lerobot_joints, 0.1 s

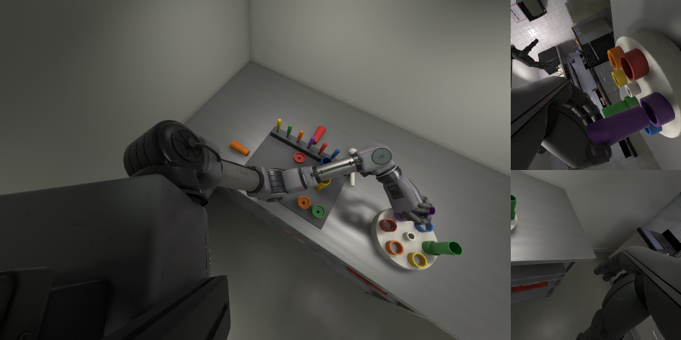R joints -9 120 130 72 -39 61, 486 -386 1139, 0 0 -100, 100 0 0, 96, tips 15 -12 123, 26 105 124, 5 106 125, -16 106 122, -40 102 103. L joints 32 2 86 68 -73 -135, 685 87 995, 88 -41 -26, 42 91 -2, 30, tips 15 -23 124, 22 -68 125, 5 -69 125, -12 -42 56, -28 -40 51. Torso joints 680. Base. Head 81 66. Camera 169 59 1530, 6 40 -91, 99 -15 0
{"right_j1.pos": -9.1, "right_j2.pos": 120.0, "right_j3.pos": 129.6, "right_j4.pos": 72.3, "right_j5.pos": -39.1, "right_j6.pos": 61.1, "right_grip.pos": 100, "right_thumb_x.pos": 15.0, "right_thumb_y.pos": -12.0, "right_thumb_z.pos": 123.1, "right_index_x.pos": 25.9, "right_index_y.pos": 105.4, "right_index_z.pos": 124.4, "right_middle_x.pos": 5.0, "right_middle_y.pos": 106.3, "right_middle_z.pos": 125.3, "right_ring_x.pos": -16.1, "right_ring_y.pos": 106.2, "right_ring_z.pos": 121.7, "right_little_x.pos": -39.7, "right_little_y.pos": 102.0, "right_little_z.pos": 103.2, "left_j1.pos": 32.2, "left_j2.pos": 1.7, "left_j3.pos": 86.3, "left_j4.pos": 67.9, "left_j5.pos": -72.7, "left_j6.pos": -135.0, "left_grip.pos": 32, "left_thumb_x.pos": 14.6, "left_thumb_y.pos": -22.9, "left_thumb_z.pos": 124.3, "left_index_x.pos": 22.3, "left_index_y.pos": -67.7, "left_index_z.pos": 125.5, "left_middle_x.pos": 5.0, "left_middle_y.pos": -68.7, "left_middle_z.pos": 125.0, "left_ring_x.pos": -11.7, "left_ring_y.pos": -42.2, "left_ring_z.pos": 56.3, "left_little_x.pos": -27.6, "left_little_y.pos": -39.6, "left_little_z.pos": 51.2, "t1.pos": 680.0, "forward.pos": 0.0, "left.pos": 0.0, "turn_left.pos": 0.0, "pan.pos": 81.4, "tilt.pos": 66.0}

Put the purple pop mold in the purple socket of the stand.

{"right_j1.pos": -9.1, "right_j2.pos": 120.0, "right_j3.pos": 129.6, "right_j4.pos": 72.3, "right_j5.pos": -39.1, "right_j6.pos": 61.0, "right_grip.pos": 100, "right_thumb_x.pos": 15.0, "right_thumb_y.pos": -12.0, "right_thumb_z.pos": 123.1, "right_index_x.pos": 25.9, "right_index_y.pos": 105.4, "right_index_z.pos": 124.4, "right_middle_x.pos": 5.0, "right_middle_y.pos": 106.3, "right_middle_z.pos": 125.3, "right_ring_x.pos": -16.1, "right_ring_y.pos": 106.2, "right_ring_z.pos": 121.8, "right_little_x.pos": -39.7, "right_little_y.pos": 102.0, "right_little_z.pos": 103.2, "left_j1.pos": 32.0, "left_j2.pos": 1.9, "left_j3.pos": 85.4, "left_j4.pos": 68.7, "left_j5.pos": -72.2, "left_j6.pos": -135.8, "left_grip.pos": 16, "left_thumb_x.pos": 16.6, "left_thumb_y.pos": -41.9, "left_thumb_z.pos": 119.3, "left_index_x.pos": 21.4, "left_index_y.pos": -56.5, "left_index_z.pos": 122.5, "left_middle_x.pos": 5.0, "left_middle_y.pos": -60.7, "left_middle_z.pos": 122.2, "left_ring_x.pos": -11.5, "left_ring_y.pos": -41.4, "left_ring_z.pos": 56.9, "left_little_x.pos": -27.3, "left_little_y.pos": -39.3, "left_little_z.pos": 51.9, "t1.pos": 680.0, "forward.pos": 0.0, "left.pos": 0.1, "turn_left.pos": 0.0, "pan.pos": 81.4, "tilt.pos": 66.0}
